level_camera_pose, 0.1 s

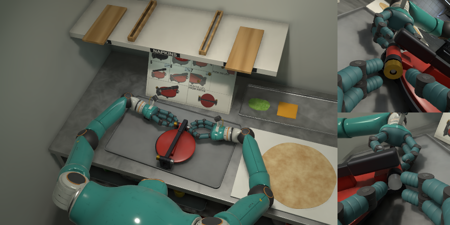R 8 1329 961, -93 15 33, 35 24 91, 15, tips 0 -16 144, 12 16 145, -12 17 145. L -83 1331 997, 87 19 -46, -30 -53 -79, 26, tips 0 22 146, 12 -21 147, -12 -21 147. Base. Camera 1374, -6 78 62, 100 7 0
R502832490407515533535524591015t500500500i500500500m500500500 L479833499587519454470447421026t500500500i500500500m500500500 B500500500

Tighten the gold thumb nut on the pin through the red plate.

R500833491407515533535523591021t500495501i500504501m500502501 L481833499586520454470447421026m500499500
